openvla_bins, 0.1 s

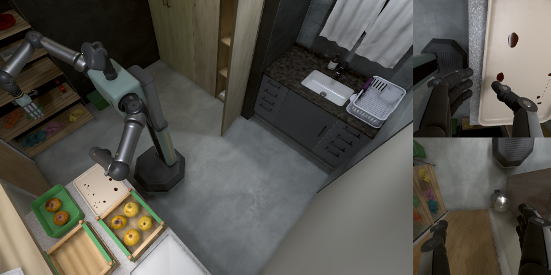R -1180 -187 1540, 0 53 85, 71 60 -37, 126, tips 0 -75 145, 23 74 147, 0 74 147, -23 74 147. L -640 244 1569, -7 58 81, -71 54 -45, 34, tips 0 27 145, 23 -25 147, 0 -25 147, -23 -25 146. Base. Camera 2427, 0 -53 -85

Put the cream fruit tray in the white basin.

128 128 128 128 128 128 255 128 128 128 128 128 128 128 128 128 128 128 128 128 128 128 128 128 128 68 128 128 128 128 128 128 128 128 128 128 128 128 128 128 128
